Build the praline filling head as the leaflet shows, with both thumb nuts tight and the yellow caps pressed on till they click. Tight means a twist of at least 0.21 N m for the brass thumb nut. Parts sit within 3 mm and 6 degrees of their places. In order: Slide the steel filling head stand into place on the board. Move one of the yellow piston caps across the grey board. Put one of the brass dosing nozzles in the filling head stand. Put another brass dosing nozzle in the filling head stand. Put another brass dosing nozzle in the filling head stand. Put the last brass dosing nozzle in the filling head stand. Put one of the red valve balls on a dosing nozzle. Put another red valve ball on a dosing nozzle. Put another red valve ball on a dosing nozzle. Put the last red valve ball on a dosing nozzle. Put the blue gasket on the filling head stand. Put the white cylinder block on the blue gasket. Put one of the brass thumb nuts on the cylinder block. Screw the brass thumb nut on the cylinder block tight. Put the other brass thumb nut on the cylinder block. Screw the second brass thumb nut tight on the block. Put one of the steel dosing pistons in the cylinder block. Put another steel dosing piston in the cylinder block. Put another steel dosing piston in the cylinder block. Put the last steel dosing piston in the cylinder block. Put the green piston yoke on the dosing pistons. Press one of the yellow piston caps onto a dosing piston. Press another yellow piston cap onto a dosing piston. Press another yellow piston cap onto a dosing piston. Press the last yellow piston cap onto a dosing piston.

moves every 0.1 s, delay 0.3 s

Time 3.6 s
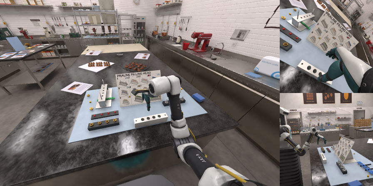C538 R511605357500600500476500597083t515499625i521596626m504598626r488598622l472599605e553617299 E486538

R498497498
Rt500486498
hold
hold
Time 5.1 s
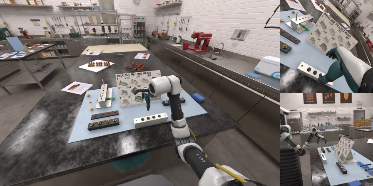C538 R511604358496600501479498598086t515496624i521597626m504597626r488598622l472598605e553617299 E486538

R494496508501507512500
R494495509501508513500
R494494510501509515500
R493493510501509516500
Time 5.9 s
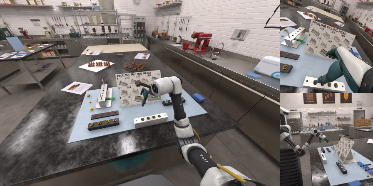C538 R505601366463593508502493600086t515496624i521597626m504597626r488598622l472598605e559617298 E486538

R496486513498511524500
R497486513497511525500
R498484514496512527500
R500482514495512529500
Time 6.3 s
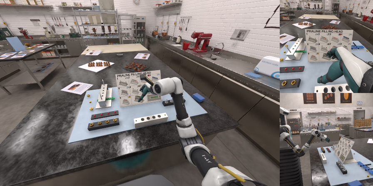C538 R502597371439578513518498598086t515496624i521597626m504597626r488598622l472598605e563617297 E486538

R502480514495513531500
R505479514494512532500
R508478514493512534500
R512477515492512535500
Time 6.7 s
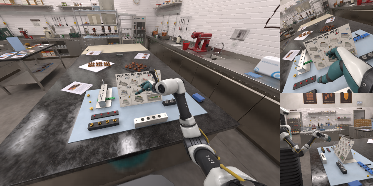C538 R501589378417551521532514594086t515496624i521597626m504597626r488598622l472598605e568616296 E486538

R516476516491512536500
R519476516490511538500
R523475516490510539500
R527476515490510540500
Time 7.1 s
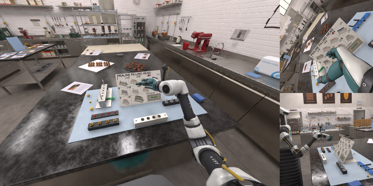C538 R505580385406512533535539585086t515496624i521597626m504597626r488598622l472598605e573615294 E486538

R532476515490509541500
R536477515490509543500
R540478515490508544500
R542479514491507544500
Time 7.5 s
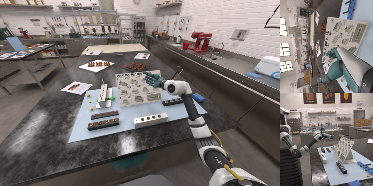C538 R515569392418468547517565574086t515496624i521597626m504597626r488598622l472598605e579613293 E486538

R546480513492506545500
R549480512493506546500
R553480510495505548500
R555480508498504549500
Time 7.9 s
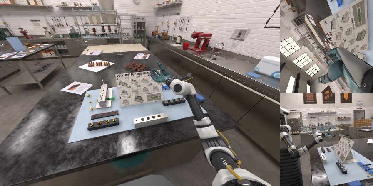C538 R531560398448438559486575565086t515496624i521597626m504597626r488598622l472598605e583611291 E486538

R558480506501504550500
R561478504504504552500
R563476501508503553500
R562477498511504552500
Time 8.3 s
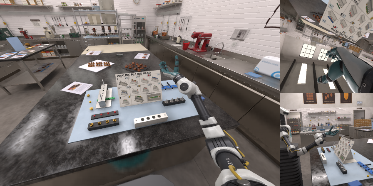C538 R557551404506425566441551562086t515496624i521597626m504597626r488598622l472598605e588608290 E486538

R559478494515505549500
R556483492517506547500
R551487490518506544500
R546492489517507541500
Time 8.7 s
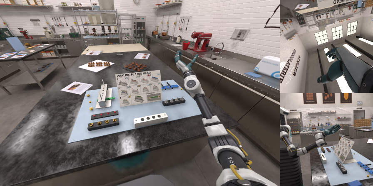C538 R585544405558442557427493568086t515496624i521597626m504598626r488598622l472598605e588606292 E486538

R541497489517509539500
R536503488516510537500
R530508489515510535500
R525512489514510534500
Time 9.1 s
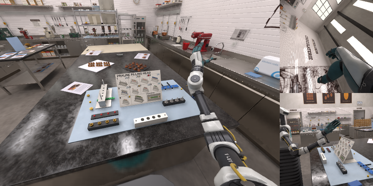C538 R605541401586471543449445566086t515496624i521597626m504598626r488598622l472598605e585605296 E486538

R518515490513510532500
R512519491511510531500
R507520492509510529500
R502521493507509527500
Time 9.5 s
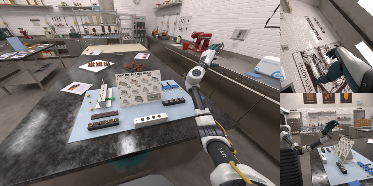C538 R621547396595514527498415553086t515496624i521597626m504598626r488598622l472598605e577602303 E486538

R498520493507509526500
R495521494506509525500
R492519494504509523500
R489518495503508520500
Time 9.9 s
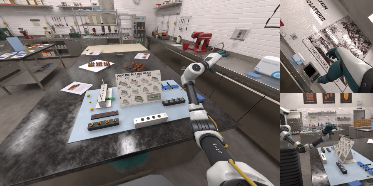C538 R624557394587544520534415541086t515496624i521597626m504598626r488598622l472598605e572600307 E486538

R488516495503507519500
R487514495502506517500
R487511496501506515500
R486511496500505514500
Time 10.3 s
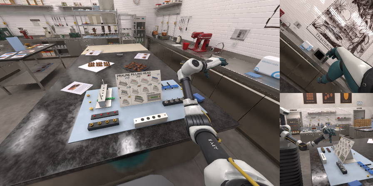C538 R620568391569571514566430528086t515496624i521597626m504597626r488598622l472598605e565596313 E486538

R487509496500505512500
R488507496500504510500
R489505497500503509500
R491503497500503507500
